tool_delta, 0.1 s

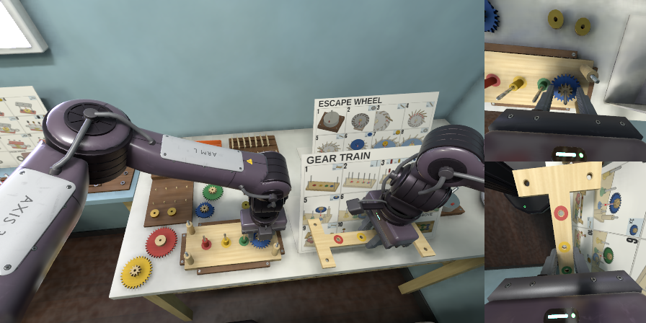R 302 525 217, 0 100 -1, -10 1 99, 29. L 51 618 259, 0 100 0, 99 0 10, 44. Base. Head -6 49. Camera 668, 0 75 66, 100 0 0

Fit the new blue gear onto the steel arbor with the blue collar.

R500500500500500500490 L501500464500500500500 B500500500
